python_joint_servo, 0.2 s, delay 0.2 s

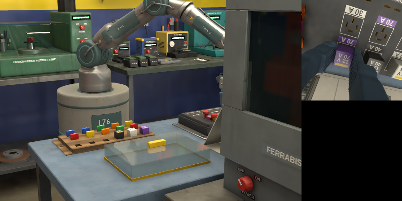R joints -32 51 73 0 56 32, 603 353 62, 0 -1 -100, 1 100 -1, 27. Torso joints 222. Base. Camera 1811 -702 499, -85 48 -24, 49 87 0
arm.servo_j([-0.553, 0.887, 1.281, -0.003, 0.976, 0.565])
arm.gripper.move(0.027)
torso.move(0.222)
base.move(0.000, 0.000, 0.000)

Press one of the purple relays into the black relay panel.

arm.servo_j([-0.552, 0.906, 1.285, 0.000, 0.955, 0.561])
arm.gripper.move(0.000)
